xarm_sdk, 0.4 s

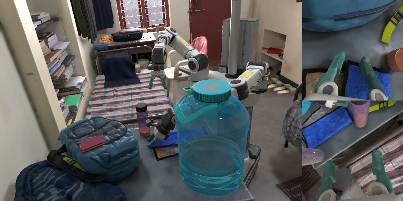R 420 -233 205, 47 23 -85, 43 -90 0, 72. L 668 -108 39, 42 -54 -73, -79 -62 1, 30. Camera 1311 515 717, -66 -60 -45, -63 77 -11
right.set_servo_cartesian([420.0, -233.4, 205.0, -179.7, -31.7, 25.1])
right.set_gripper_position(850)
left.set_servo_cartesian([668.4, -107.6, 39.2, 179.3, -43.0, -51.3])
left.set_gripper_position(354)

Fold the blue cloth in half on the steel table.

right.set_servo_cartesian([420.2, -233.4, 204.9, -179.7, -31.7, 25.1])
left.set_servo_cartesian([667.0, -106.7, 19.2, 179.1, -43.0, -51.2])
